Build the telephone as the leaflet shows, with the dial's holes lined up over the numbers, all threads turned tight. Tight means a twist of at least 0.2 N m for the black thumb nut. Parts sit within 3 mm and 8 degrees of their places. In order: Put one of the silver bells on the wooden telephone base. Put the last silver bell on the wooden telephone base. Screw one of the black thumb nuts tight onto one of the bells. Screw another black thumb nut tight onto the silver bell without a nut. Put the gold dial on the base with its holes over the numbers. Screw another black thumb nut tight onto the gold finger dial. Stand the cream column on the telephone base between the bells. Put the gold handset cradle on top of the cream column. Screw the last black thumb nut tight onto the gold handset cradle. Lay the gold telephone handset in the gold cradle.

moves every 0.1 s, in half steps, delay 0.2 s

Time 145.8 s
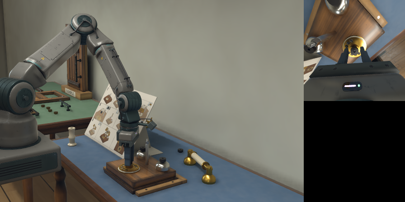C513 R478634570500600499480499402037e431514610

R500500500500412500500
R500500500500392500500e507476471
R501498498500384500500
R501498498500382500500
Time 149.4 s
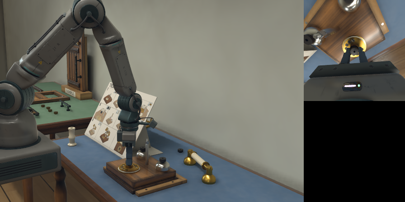C513 R479634570501600500502500400024e448497545

R500500500500586500500
R499500502500604500500e491494541
R499500502500612500500
R499500502500614500500
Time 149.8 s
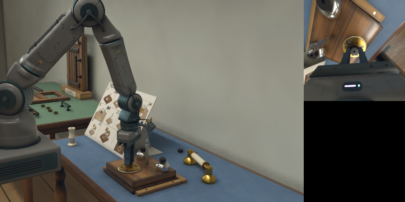C513 R479634570500600500456500410024e447496549

R499500502500614500500
R501500503500614500500
R501500503500614500500
R501500503500614500500
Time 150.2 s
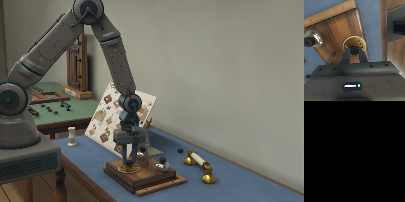C513 R479634570500600500404500472024e445495557

R501500503500614500500
R503500503500614500500
R503500503500614500500
R503500503500612500500e489504545
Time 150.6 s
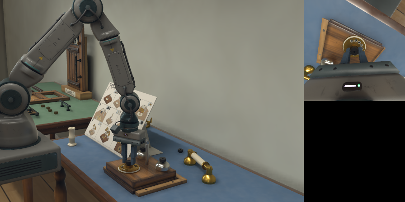C513 R479634570500600501415499553024e444495564

R504500501500612500500
R504500501500614500500
R504500501500614500500
R504500501498614499500
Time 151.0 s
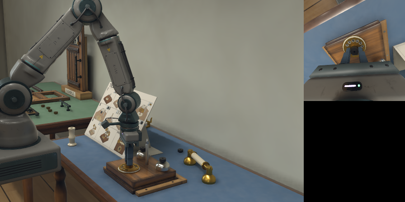C513 R478634570500600501482499598024e442496572

R504500501498614499500
R504500501500614500500
R504500500500614500500
R504500500498614499500
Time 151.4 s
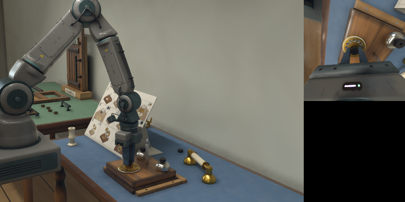C513 R478634570501600501561499579024e439498581

R503500499498614499500
R503500499500614500500
R503500499500614500500e487526553
R503500499500614500500
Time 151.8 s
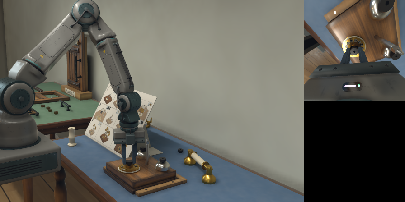C513 R478634570501600500600499508024e437501591

R501500498498614499500
R501500498498614499500
R501500498498614499500
R500500500500612500500
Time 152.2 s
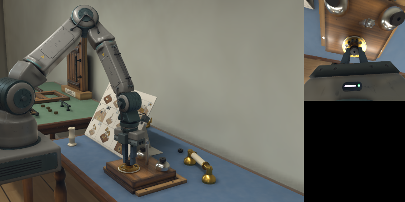C513 R478634570500600500574500432025e434506601

R500500500500590500500
R498500499500562500500e492518522
R498500499498534499500
hold
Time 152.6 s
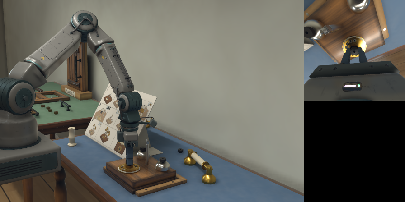C513 R479634570500600500513500401023e432511607

R500500500500504500500
hold
R500500500500506500500
R500500500500528500500
R498500499500548500500
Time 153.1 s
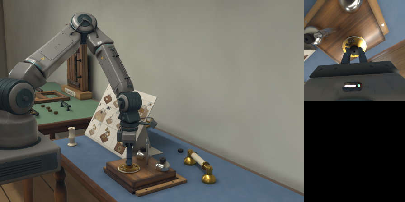C513 R479634570500600499504499400023e432513609

R498500499500540500500
hold
hold
R500500500
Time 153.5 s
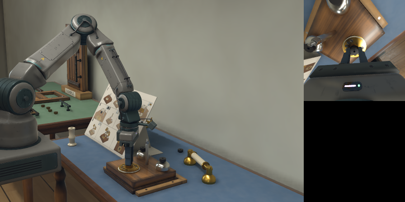C513 R478634570500600500482500402024e431514610

hold
hold
R500500500500502500516
hold
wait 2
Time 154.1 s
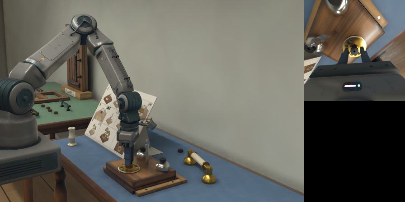C513 R478634570500600500481500402040e431514611

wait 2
R500488500
R499472504500498500516
R491450514500490500500
R479438528500480500500
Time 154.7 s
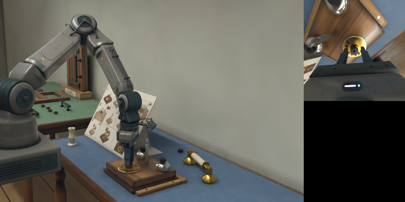C513 R478633570500600500480500402040e431514611

R459452553500472500500
R440474576500466500500
R433488588500460500500e411472516
R433492588500456500500
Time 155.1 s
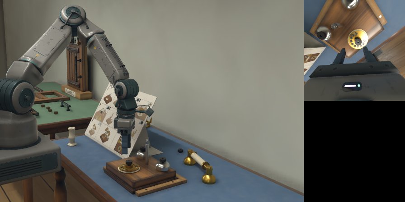C513 R474623576500600500493500400056e419505610

R431494587499454502500
R433492588500452500500
R433492588500450500500
R433492588500450500500
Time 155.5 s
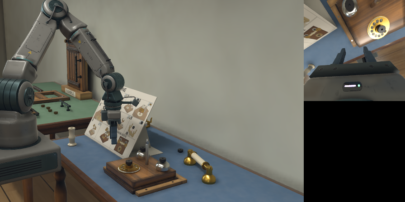C513 R459621594500600499524499403056e401499612

R433492588499448502500
R433492588501448503500
R433494586502448501500
R433494588500448500500
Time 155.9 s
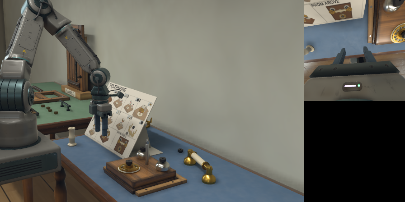C513 R445619613501600499558499419056e385496611

R433492588500448500500
R433492588500450500500
R433492586502454501500e454508502
R433492588502456501500
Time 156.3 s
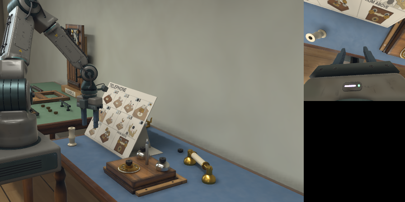C513 R430617631501600499584499446056e374495610

R433492588500458500500
R434498584499462502500
R446522569500466500500
R462544550500470500500
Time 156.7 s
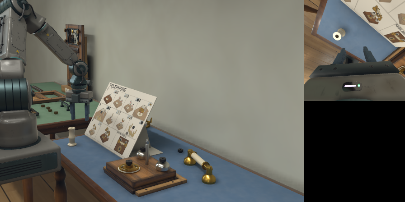C513 R416616650501600500597499477056e365497610

R481546527502482501500
R495534509
R501518498
R501506498500500500500
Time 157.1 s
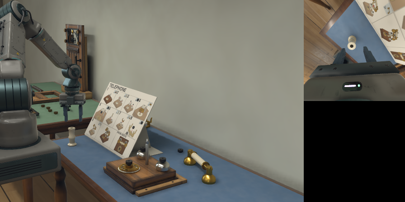C513 R407622661501600499600499497056e362503616

hold
hold
hold
hold
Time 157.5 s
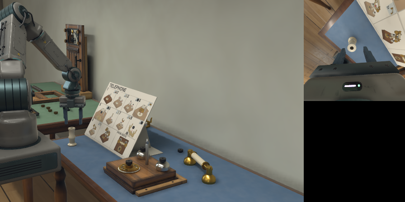C513 R407625661501600500600499498056e363504617

hold
R496508499
R492518499
R490536498
R490548498
R494556498
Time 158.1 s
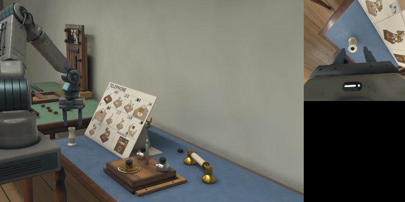C513 R406627661501600500600499498056e363505618

R498554499
R500544500
R500528500
R500514500
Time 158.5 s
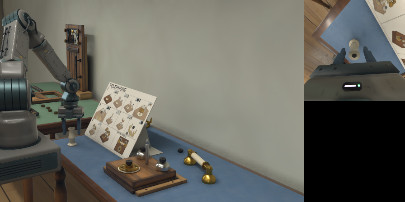C513 R405639661501600500600499498056e364511623

hold
hold
R500498500500500500460
R498498499500500500460
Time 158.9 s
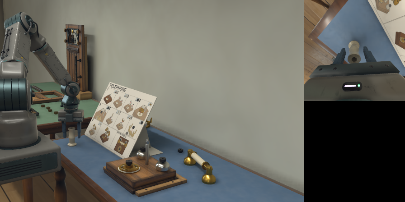C513 R405642661501600500600499498056e365513625

R500500500500500500461
hold
hold
hold
R500488500
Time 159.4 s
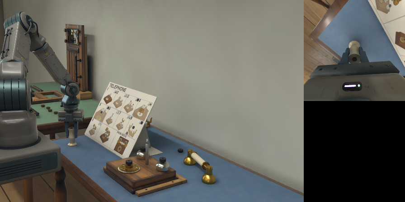C513 R405641661501600500600499498028e365513625

R501472498
R511448489500496500500
R526432476500492500500
R549436456500490500500
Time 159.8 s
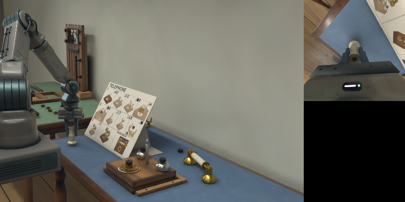C513 R405638661501600500600499498028e365512623

R568450440499488502500
R577460431499488502500e549460472
R578464429500486500500e547464471
R575464430498484499500e549466467
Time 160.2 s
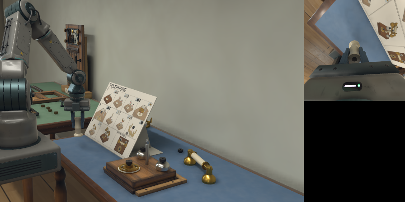C513 R416625651500600500600500506028e370501616

R577462431498484499500e552468464
R580462430500484500500e552470464
R578464429500484500500
R578464429500482500500
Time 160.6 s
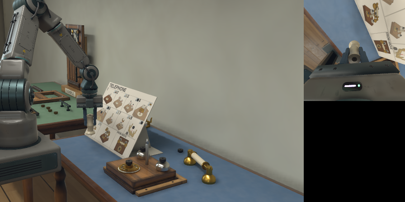C513 R433618636501600500599499517028e381494609

R577464431500482500500
R578462429500482500500
R577462431498482499500
R579464432498482499500
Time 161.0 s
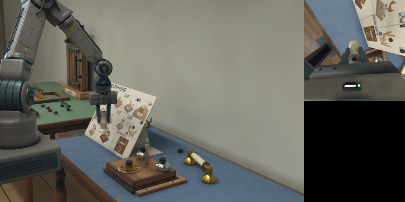C513 R449610621500600501595500530028e392488601

R577464431500482500500
R578464429500484500500
R577462431500484500500
R577464431500484500500
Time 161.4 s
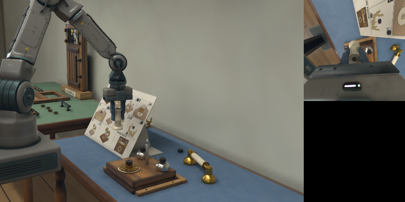C513 R466602607500600500591499542028e401485593

R577464431500484500500
R578464429500486500500
R575470432498488499500
R562502444498490499500e549520501
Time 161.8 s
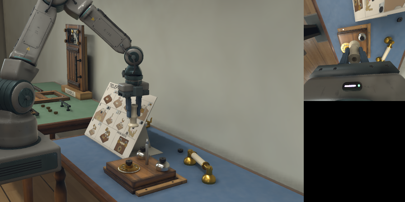C513 R483594592500600501585499553028e410485587

R545534461500490500500e550528510
R524544481
R507534494
R498516499501500498500
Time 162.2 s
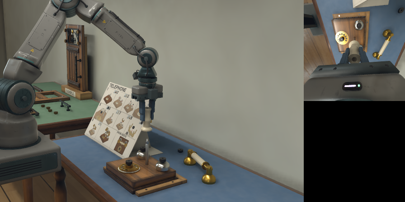C513 R495597581500600500581500559028e421488586

hold
R500500500
hold
hold
hold
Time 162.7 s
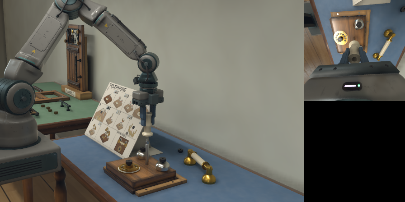C513 R495600581501600501581499559028e424490587

hold
R500508500
R499518502498500499500
R499526502
R499528502
R501526498
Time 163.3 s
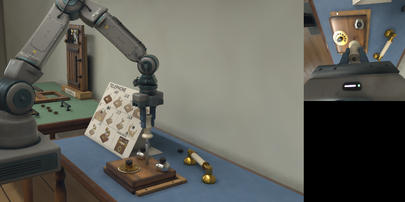C513 R495602581501600500581500559028e424491588

R501522498
R500520500
R500522500
R500536500
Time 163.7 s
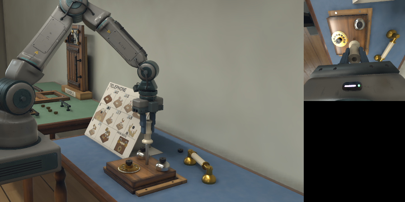C513 R495608581501600500581500559028e427493589

R500550500
R500562500
R500562500
R500556500
